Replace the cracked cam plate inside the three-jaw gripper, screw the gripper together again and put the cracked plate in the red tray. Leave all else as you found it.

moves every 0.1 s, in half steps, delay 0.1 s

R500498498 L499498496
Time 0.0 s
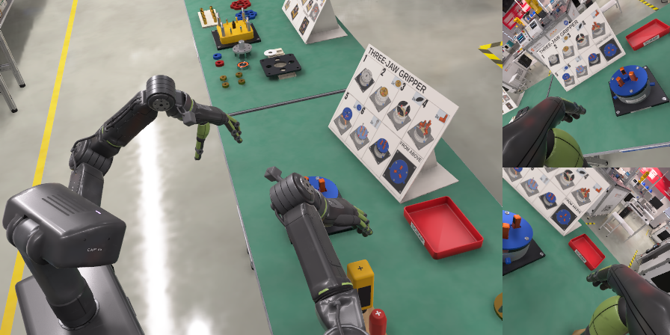C539 R521705437500600500586500552096t515488623i521606624m504606625r487607622l472604602e517682352 L457691508500600500414499449096t515512623i521394624m504394625r487393622l472396602e375687502

Lm500502500
Li498500500m500519499r500511501l500502501
L500496498i496500500m500544485r500542494l502524507
Li495500500m501555462r502563467l506554496
Lm502541456r503551448l507561468
Li498500500m502517469r502523457l505538455
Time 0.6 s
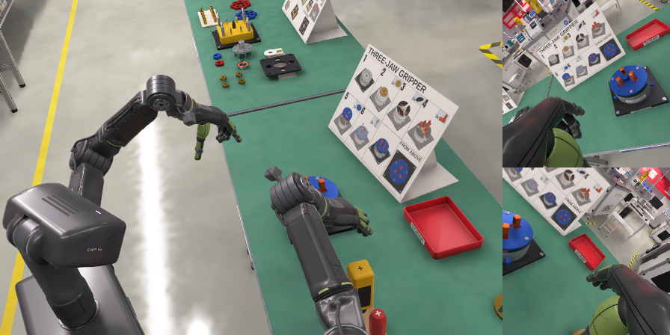C539 R521705437500600500586500552096t515488623i521606624m504606625r487607622l472604602e517681352 L457691508500600500414499449073t515512623i516395624m505452591r489457591l477451597e375687502

R499498496 Lm501504488l501510466
Lm500501494l500499484
Lm500500495r500500498
R500492498 L499492496r500499496l501500496
R500480498e500482502 L499480496m500500499r500500498e500482500
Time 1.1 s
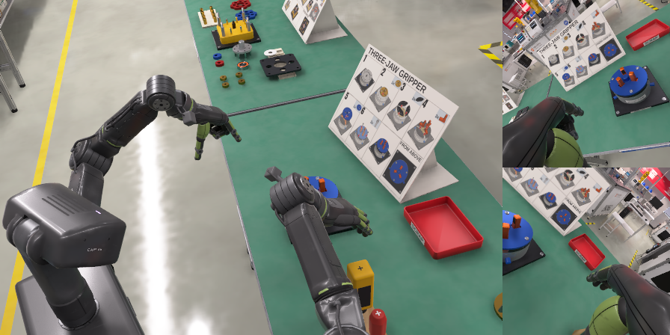C539 R521704437500600500586500552096t515488623i521606624m504606625r487607622l472604602e517681352 L457691508500600500414499449072t515512623i515394624m506456574r490460569l479461561e375687503

R499462496e500464500 L500462498r500500498e498464500
R499450496e500454500 L500450498r500500499e500454500
R499446496e498452502 L499444496e504454501
R498446498e498452502 L499446496e504456501
R500452498e498456502 L499452496e500456500
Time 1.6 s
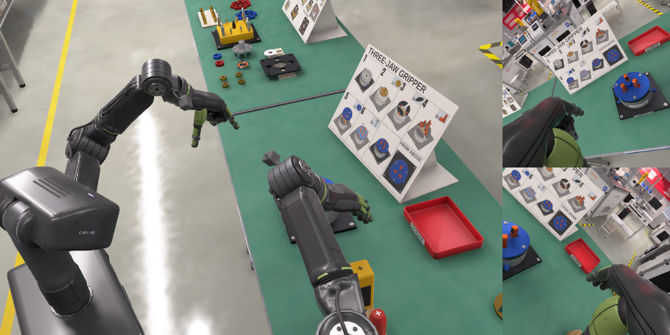C539 R521692437500600501585500552096t515488623i521606624m504606625r487607622l472604602e516670352 L457678508500600500414500449072t515512623i515394624m506457575r490460567l479461559e376676503

R500460498e500462502 L500460498e498462500
R499468496e500466500 L498466498e494464501
R499478496e502474500 L499478496e491474498
hold
hold
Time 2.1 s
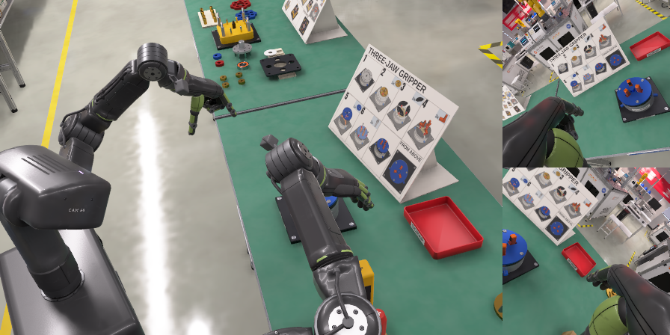C539 R522685437500600500586500552096t515488623i521606624m504606625r487607622l472604602e517662352 L457672508500600500414499449072t515512623i515394624m506457575r490460567l479461559e375668502

hold
hold
hold
B501502500
B504507499
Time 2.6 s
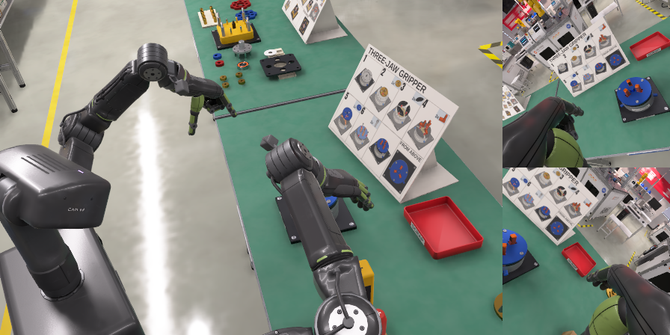C539 R521685437500600501586500552096t515488623i521606624m504606625r487607622l472604602e517662352 L457672508500600500414500449072t515512623i515394624m506457575r490460567l479461559e375668503

B508516498
B513525497
B517532496
B521539496
B524545495
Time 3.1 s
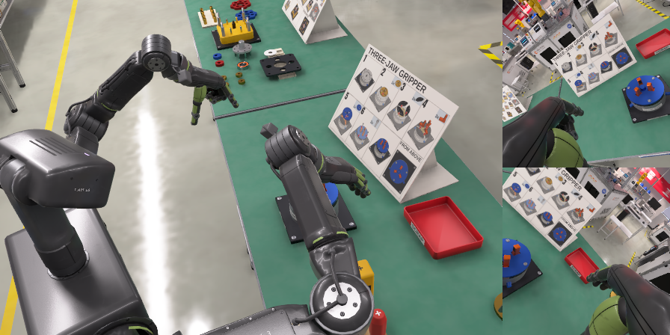C539 R521685451500600501586500551096t515488623i521606624m504606625r487607622l472604602e515662367 L458671523500600500414500450072t515512623i515394624m506457575r490460567l479461559e375668519

B527550494
B529554494
B530558494
B531559493
B532560493
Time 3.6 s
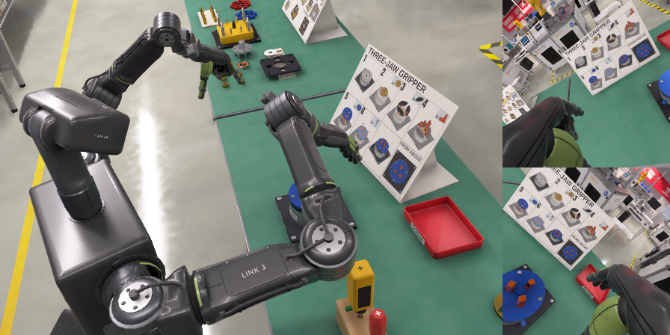C539 R522685479500600500587500549096t515488623i521606624m504606625r487607622l472604602e514662391 L459672552500600500413499452072t515512623i515394624m506457575r490460567l479461559e377668546

B531559493
B530557493
B529554494
B527550495
B523544495
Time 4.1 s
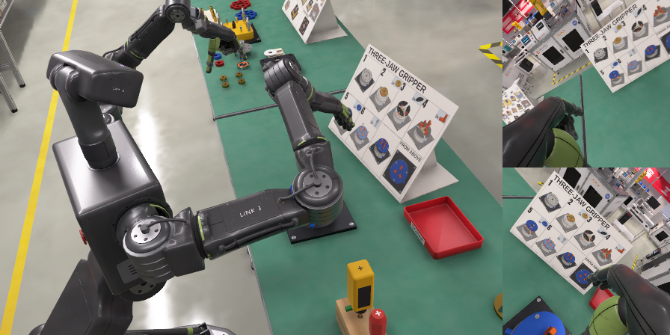C539 R523685514500600500588500547096t515488623i521606624m504606625r487607622l472604602e513662429 L462672589500600500411499454072t515512623i515394624m506457575r490460567l479461559e380668588

B520538495
B516531496
B512524498
B508516499
hold
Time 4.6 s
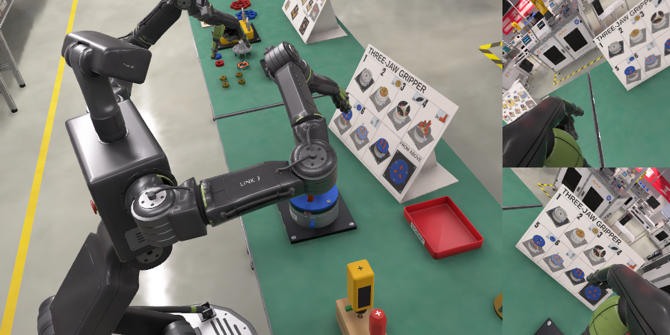C539 R523685530500600500589500546096t515488623i521606624m504606625r487607622l472604602e513662445 L464672606500600500411499455072t515512623i515394624m506457575r490460567l479461559e382668606

hold
hold
hold
hold
hold
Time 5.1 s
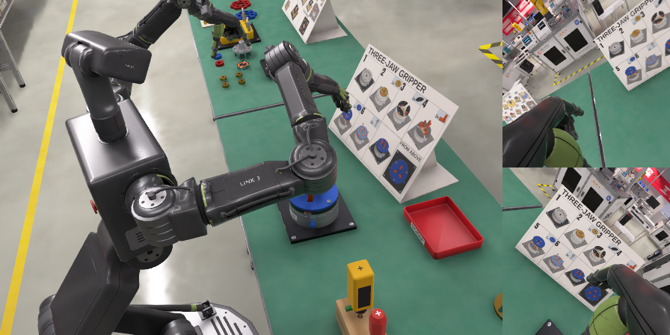C539 R524685529500600501589500546096t515488623i521606624m504606625r487607622l472604602e513662446 L464671605500600500411500455072t515512623i515394624m506457575r490460567l479461559e382668606

R498498500
hold
hold
hold
hold
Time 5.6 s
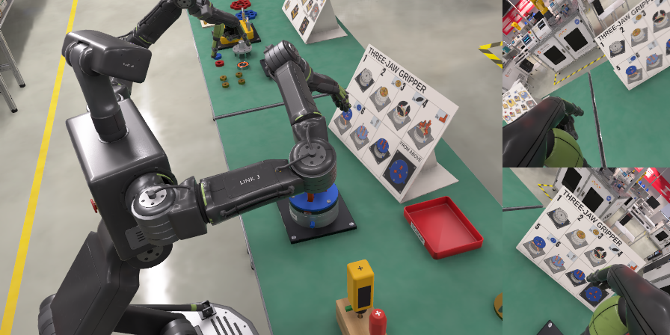C539 R523685529500600500589500546096t515488623i521606624m504606625r487607622l472604602e513662446 L464671605499600500411499455072t515512623i515394624m506457575r490460567l479461559e382668606

Re500516508
Re499540516
Re497554525
Re494554528 Le500498500
R498500498e490552531
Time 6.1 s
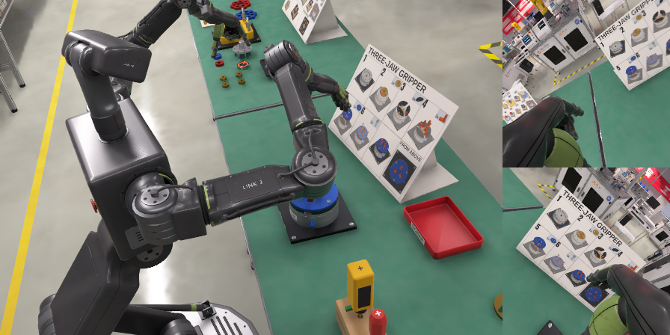C539 R524685530500600501589500546096t515488623i521606624m504606625r487607622l472604602e512672450 L464672605499600500411499455072t515512623i515394624m506457575r490460567l479461559e382668606

Re490540529
hold
hold
hold
hold
R499498496
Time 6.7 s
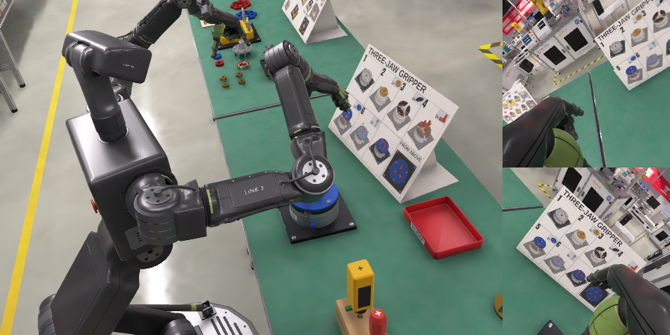C539 R523685530500600500589500545096t515488623i521606624m504606625r487607622l472604602e511677453 L464671605500600500411499455072t515512623i515394624m506457575r490460567l479461559e382668606

R500488488t500509501i500491501m500491500r500491500l500493504 L505506487500504500500t500495501i500504501
R501464467t500512501i500488501m500488500r500488500l500491505e509468476 L524528458500510500500
R504452440500502500500t500507501i500492501m500488500r500488500l501491504e518450447 L541546432500516500500t500496501i500504501
R506472411t500505500i500496500m500495500r500495500l501496502e520452408 L547552421500520500500
R506498392500504500500t500503500m500501500r500497500l500498501e516466382 L545552421500520500500
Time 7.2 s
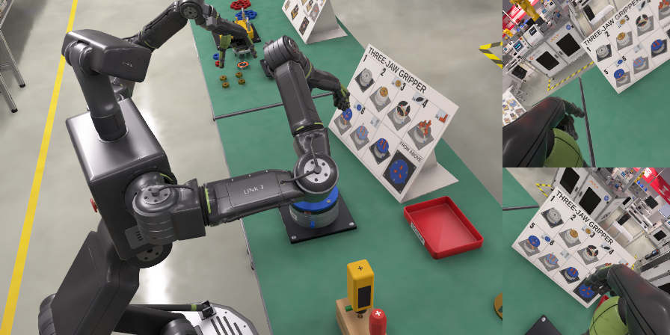C539 R524679518501600500589499545081t515498625i521595626m504593625r488594622l473595607e514669441 L471680594499600500406499465065t515507624i515399625m506457575r490460567l479461559e386670606

R505508387t500514501i500493500m500499500e506468372 L545552421500520500500
R504508389500502502500t500503500i500499500e494468373 L545550423500520500500
R504508391500504502500t500513500i500494500m500494500e485482379 L544552426500520498500
R504508391t500495499i500502500m500499500 L544552426500520498500
R506508391498504502500 L544552426500520500500
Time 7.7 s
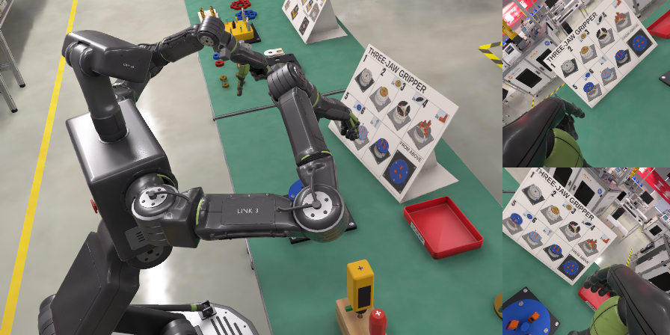C539 R526681489501600501591499542065t515510625i521588626m504590625r488592622l472594608e512664408 L484695573500600500401500483064t515507624i515400625m506457575r490460567l479461559e398676605

R506510391 L546552425500520500500
R506510389500502500500 L546552425500520498500
R506508389500504500500 L544552426500520498500
R504508391 L544552426500518498500
R504508393500504500500 L536544437502516500500
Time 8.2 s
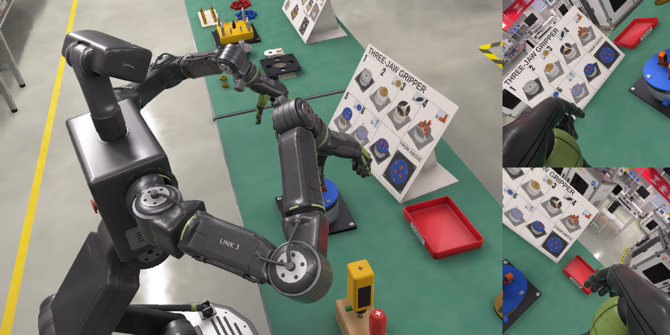C539 R528685459500600501592500539075t515502624i521592626m504592625r488592622l472594608e498668379 L496710553500600500400500501064t515507624i515400625m506457575r490460567l479461559e414685599

R504508391 L517524466
R502508391500502500500 L502504491500502498500
R502506393500504500500
R502506393
R504508393498504500500 L498498502
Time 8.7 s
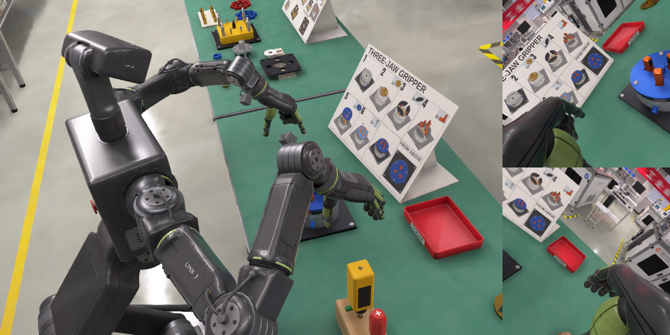C539 R529687429500600501593499536075t515502624i521592626m504592625r488592622l472594608e472668358 L499713549500600500400500505064t515507624i515400625m506457575r490460567l479461559e418687598

R504510393
R504508393500504500500
R501506408e433500481
R500502451500502500500e468502492
hold
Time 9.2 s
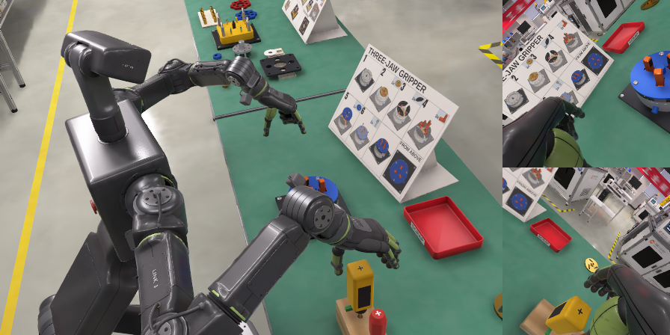C539 R530690405500600501594500534075t515502624i521592626m504592625r488592622l472594608e452666351 L499713548500600500400500505064t515507624i515400625m506457575r490460567l479461559e418687597

hold
hold
hold
hold
R496496501 L496498501
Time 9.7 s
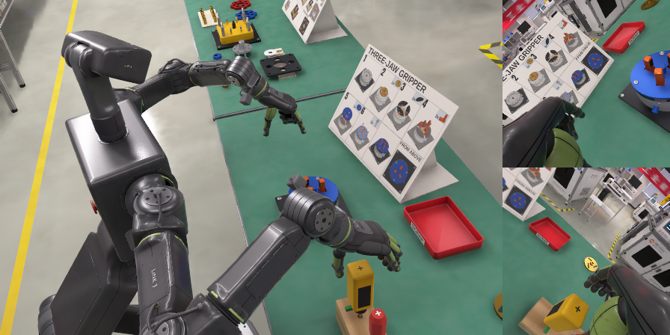C539 R531690405500600501594500533075t515502624i521592626m504592625r488592622l472594608e452666351 L499713549500600500400500505064t515507624i515400625m506457575r490460567l479461559e418687597

L496498503
R496494503
R496496503
hold
R498500500t500505500i500498500m500496500r500497500l500497501 L498498500
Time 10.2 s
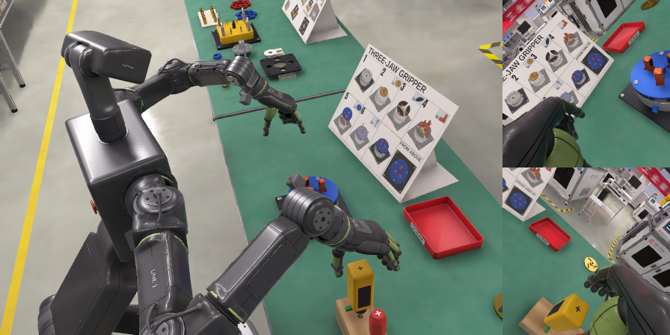C539 R530689406500600501594500533075t515502624i521592626m504592625r488592622l472594608e452666351 L499713549500600500400500505064t515507624i515400625m506457575r490460567l479461559e417687598

R498516500t500506500i500491500m500495500r500495500l500496501
R496538503500502500500t500506500m500495500r500495500
R497548505t500506500i500497500m500495500r500495500l500494501
R496548503t500504500i500498500m500495500r500495500
R498544500t500506500i500497500m500498500
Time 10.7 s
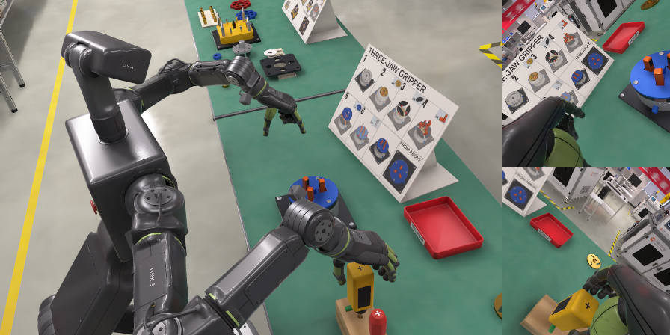C539 R530699406500600501595500533059t515511624i521584626m504585625r488585622l472586609e449665351 L499713549500600500400500505064t515507624i515400625m506457575r490460567l479461559e418687598

R498542500t500501500i500499500m500498500
R496526503i500499500
R496508503
hold
R498498500
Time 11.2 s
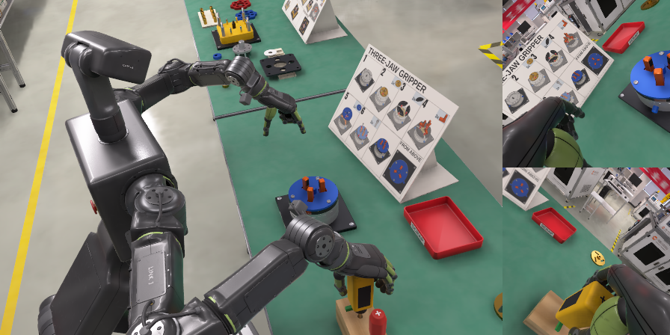C539 R530705406500600501594500533056t515512624i521582626m504583625r488583622l472585610e448665350 L499713549500600500400500505064t515507624i515400625m506457575r490460567l479461559e418687598

Rt500503500i500497500m500496500r500496500l500498500
Rt500505500i500496500m500495500r500495500l500496500
Ri500495500m500495500r500495500
Rt500504500i500495500m500495500r500495500l500497500
Rt500504500i500494500m500495500r500495500l500497500
Rt500504500i500494500m500495500r500495500l500496500
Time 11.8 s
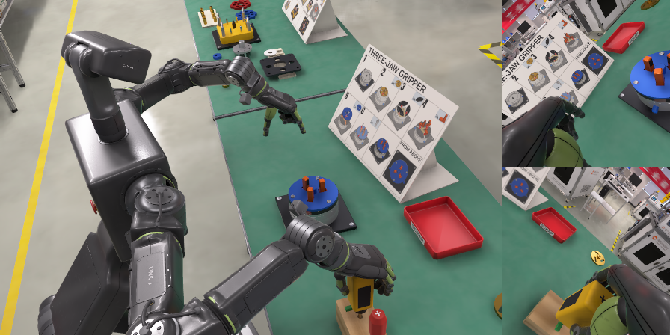C539 R530705406500600501595500533043t515518624i521576626m504575625r488576622l472580610e448665350 L499713549500600500400500505064t515507624i515400625m506457575r490460567l479461559e418687598

Rt500504500i500499499m500495500r500495500
Rt500499500m500495500r500495500l500496500
Rt500504499i500495499m500499499r500494500l500491500
Rt501521496i500486498m500495498
Rt503536489i499479495m500491497
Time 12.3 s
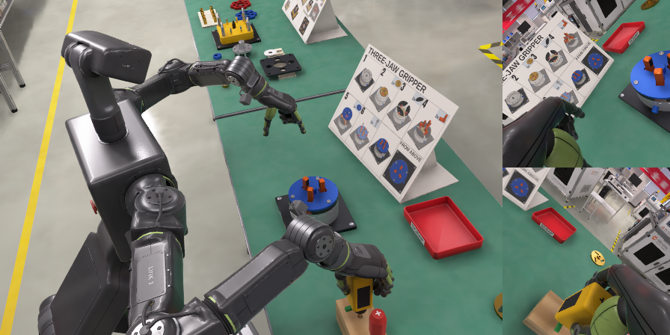C539 R530706406500600501595500533038t515520624i521573625m504572625r488567622l472570610e448665350 L499713549500600500400500505064t515507624i515400625m506457575r490460567l479461559e418687598

Rt504541485i499476493m500488496
R498494500t504539485
R498470502t504539484i500474492m501486495r500498500l501499500
R498440502e515508503
R498418502e523512503
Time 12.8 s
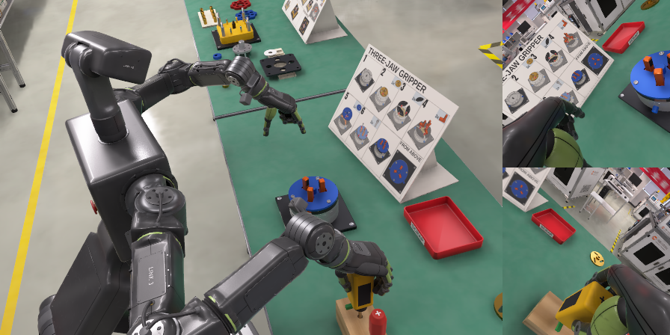C539 R530700406500600501595500533036t515522624i522573625m505572625r488565622l473568610e449665351 L499713549500600500400500505064t515507624i515400625m506457575r490460567l479461559e418687598

R498414502500500500500
R497416517
R495422536
R491442565
R488470592
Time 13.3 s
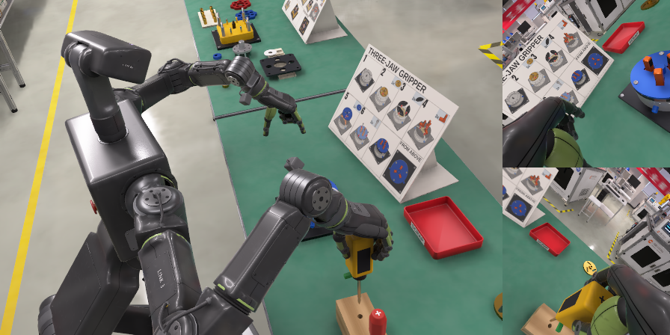C539 R530680413500600501595500532036t515522624i522573625m505573625r488565622l473567610e462667354 L499713549500600500400500505064t515507624i515400625m506457575r490460567l479461559e417686598

R486486609
R486488611500502500500
R486488609t506539485
R485488607
R485488607500500502500e592496587
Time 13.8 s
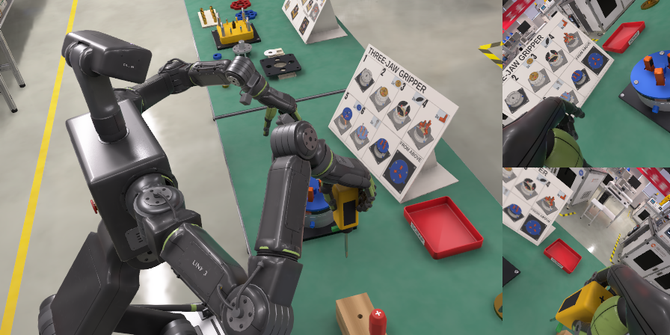C539 R527678439499600501595500532036t515522624i522573625m505573625r488565622l473567610e484668366 L499713549500600500400500505064t515507624i515400625m506457575r490460567l479461559e417686598

R485488607e583488593
R485486607e568472594
R483488608e553456589
R483488608500502498500e542446583
R485488607e529434582
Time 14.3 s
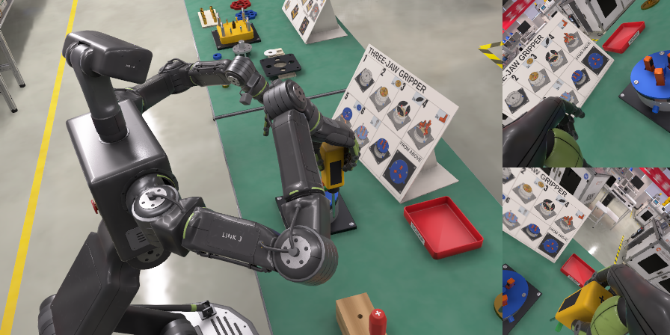C539 R523676471498600501595501531036t516522624i522573625m505573625r488565622l473567610e506660394 L499712549500600500400500505064t515507624i515400625m506457575r490460567l479461559e418686598

R485488607e525444589
R485488605e517448592
R485488607502500500500e512456596
R487488605502502500500e509468600
R486496601e506484599
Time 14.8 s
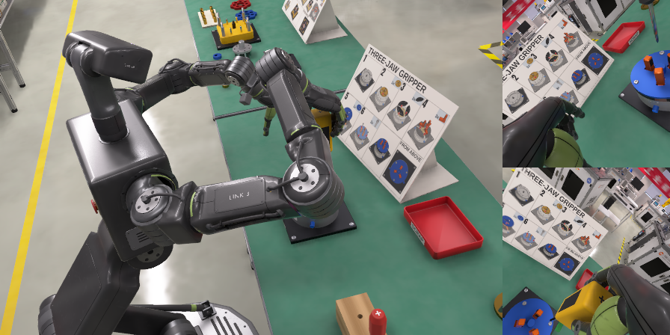C539 R520674501498600501595501530036t516522624i522573625m505573625r488565622l473567610e511647420 L499713549500600500400500505064t515507624i515400625m506457575r490460567l479461559e418687598

R487508593e501492594
R490528561e502506557
R497546523
R500536498
R498514492
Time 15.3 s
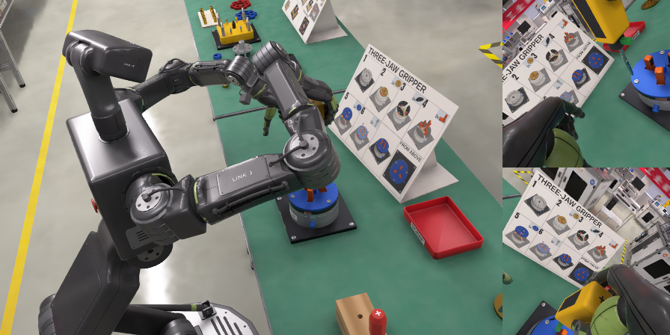C539 R518682515498600501595501530036t516522624i522573625m505572625r488565622l473567610e512649433 L499713549500600500400500505064t515507624i515400625m506457575r490460567l479461559e417687598

hold
hold
hold
hold
hold
R501496496
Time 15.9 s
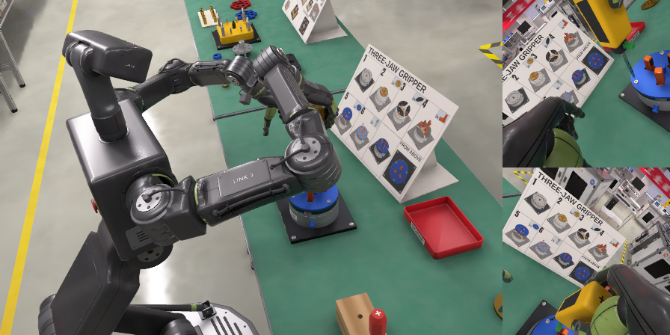C539 R518682514498600501595501530036t516522624i522573625m505572625r488565622l473567610e512649432 L499713549500600500400500505064t515507624i515400625m506457575r490460567l479461559e417686598

hold
hold
Rt506539484i498473492m499486496
hold
R497498496
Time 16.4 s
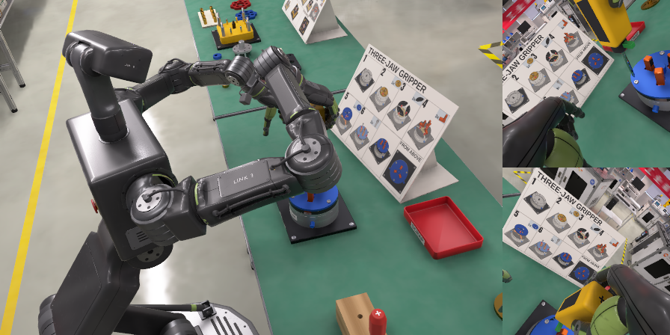C539 R519682514498600501595501530036t517522624i522573626m504572625r488565622l473567610e512649432 L499713549500600500400500505064t515507624i515400625m506457575r490460567l479461559e417686598

R497502496502500502500
R498508498503500504500
R498514498
R498518498
R498518498t503539485i499472491m501487496
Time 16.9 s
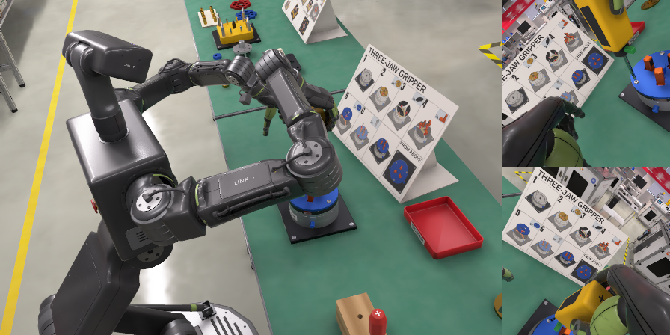C539 R518685514497600502595503530035t518522624i521573626m503572626r488565622l473567610e512651431 L499713549500600500400500505064t515507624i515400625m506457575r490460567l479461559e417686598

R500518498
hold
R499516496
R499514496t502538485
hold
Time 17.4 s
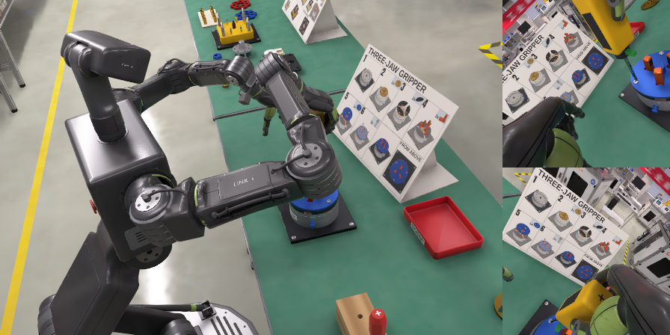C539 R518686514497600503595501530035t518522624i521573626m504572625r488565622l473567610e513652431 L499713549500600500400500505064t515507624i515400625m506457575r490460567l479461559e418687598

hold
R497514496
Rt501539485
hold
hold
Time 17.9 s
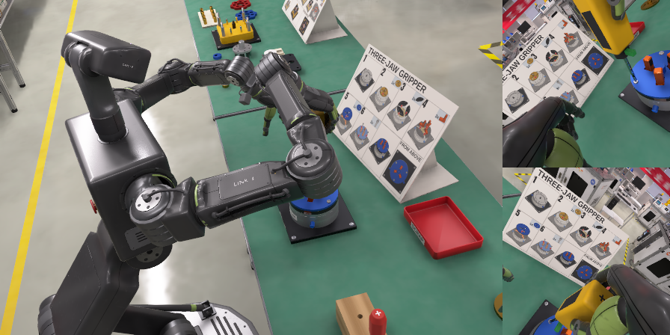C539 R518686514497600503595501530035t517522624i521573626m504572625r488565622l473567610e512651431 L499713549500600500400500505064t515507624i515400625m506457575r490460567l479461559e418687598

hold
hold
R497514496
R499514496
R499514496
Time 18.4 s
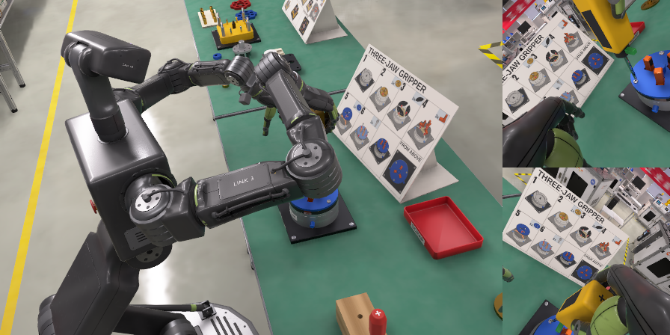C539 R518685514497600503595501530035t516522624i521573626m504572625r488565622l473567610e512651431 L499713549500600500400500505064t515507624i515400625m506457575r490460567l479461559e418687598

hold
R497512496
Rt501538485
hold
hold
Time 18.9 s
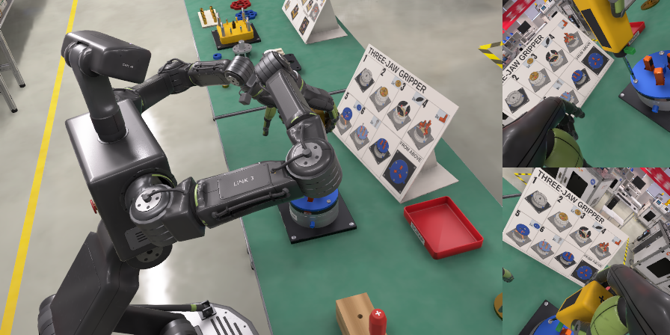C539 R519685514498600503595501530035t515522624i521573626m504572625r488565622l473567610e512651431 L499713549500600500400500505064t515507624i515400625m506457575r490460567l479461559e418687598

R497512496
hold
hold
R497512496
Rt505539485
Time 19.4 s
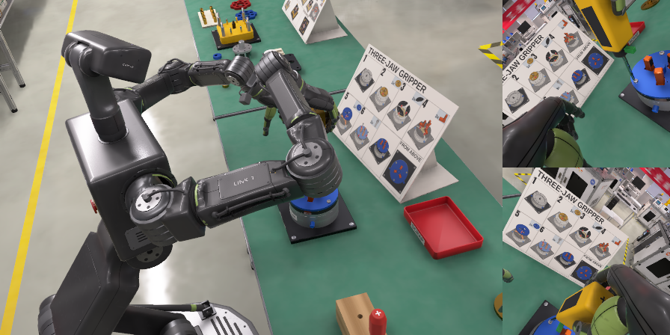C539 R519685514498600503595501530036t513522624i521573625m504573626r488565622l473567610e512651431 L499713549500600500400500505064t515507624i515400625m506457575r490460567l479461559e418687598

hold
hold
hold
hold
hold
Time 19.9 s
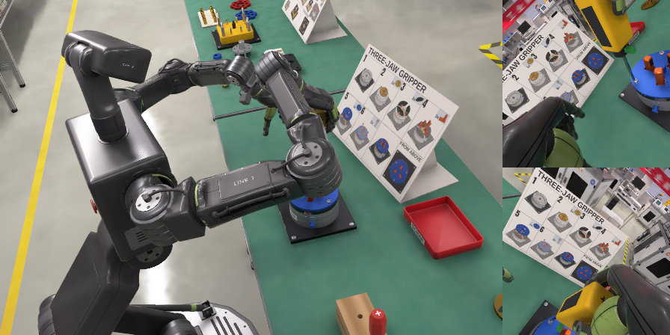C539 R519685514498600503595501530036t513522624i521573625m504573626r488565622l473567610e512651431 L499713549500600500400500505064t515507624i515400625m506457575r490460567l479461559e418687598

Rt506539485
hold
hold
hold
hold
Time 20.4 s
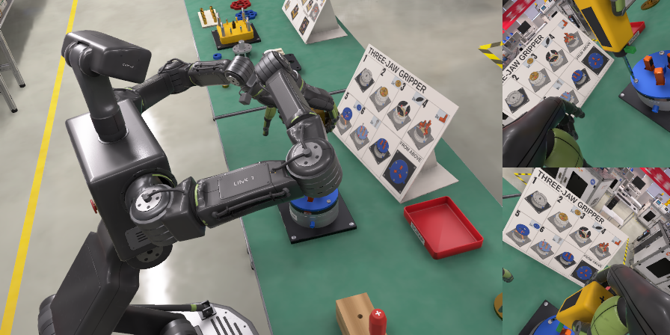C539 R519685514498600503595501530036t514522624i521573625m504572626r488565622l473567610e512651431 L499713549500600500400500505064t515507624i515400625m506457575r490460567l479461559e418687598

hold
R499494496
R499478496
R498464498
R491460498
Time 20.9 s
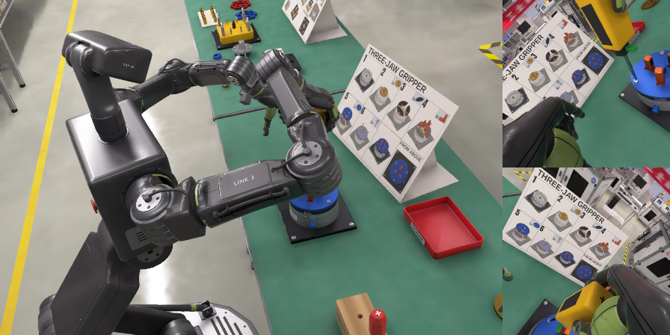C539 R519684514497600502595503530036t514522624i521573626m504572626r488565622l473567610e512650431 L499713549500600500400500505064t515507624i515400625m506457575r490460567l479461559e418687598

R468474494500502500500
R445490489
R437500480502502500500t506539485e492476491
R443502469502504502500e492474481
R454502456e492476471
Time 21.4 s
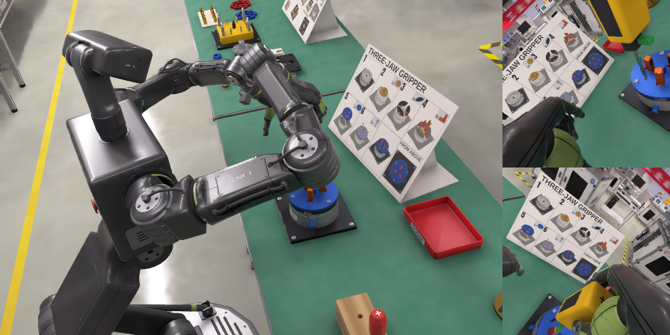C539 R508680511497600503596502528036t515522624i521573626m504572626r488565622l473567610e510644430 L499713549500600500400500505064t515507624i515400625m506457575r490460567l479461559e417686598

R465504448500502502500e489474457
R474506444500502502500e490484451
R482504444500502502500e494498452
R491500465500502500500
hold
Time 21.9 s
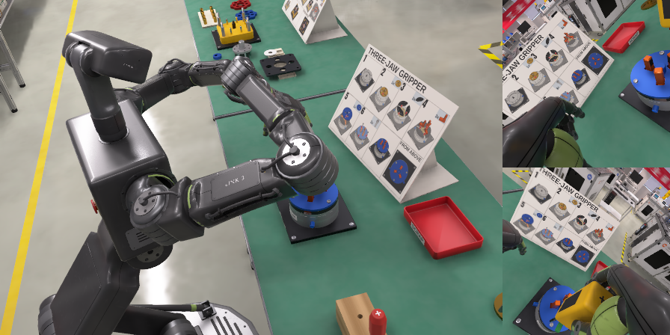C539 R500682498496600504596503526036t515522624i521573626m504572626r488565622l473567610e508641419 L499713549500600500400500505064t515507624i515400625m506457575r490460567l479461559e417686598

hold
R498496500
R498498498
R500502500498500498500
R500508502497500496500
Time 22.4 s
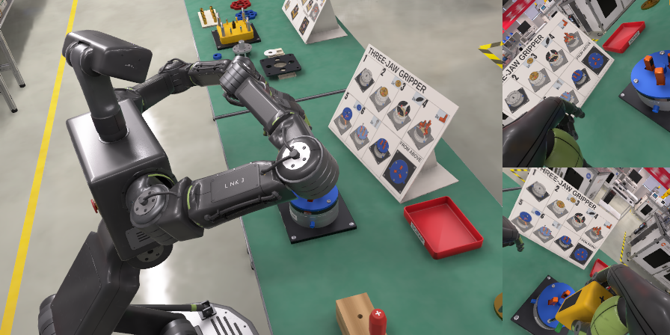C539 R500682498496600504597503526036t515522624i521573626m504572626r488565622l473567610e508641419 L499713549500600500400500505064t515507624i515400625m506457575r490460567l479461559e417686598

R500516502497500496500
R498524500
R498524498
R498520498
R497518496
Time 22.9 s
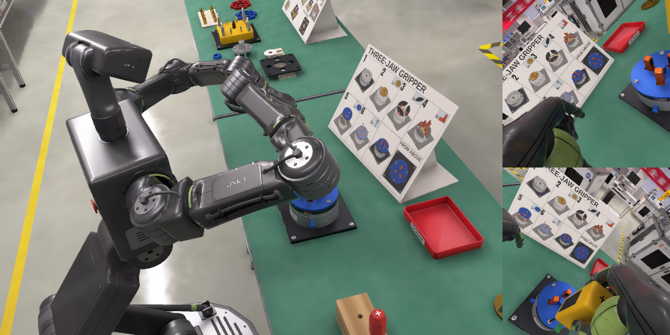C539 R501687498498600503597501526036t516522624i521573626m504572626r488565622l473567610e509643421 L499713549500600500400500505064t515507624i515400625m506457575r490460567l479461559e417686598

R497516496
R500512498
hold
R499512496
hold
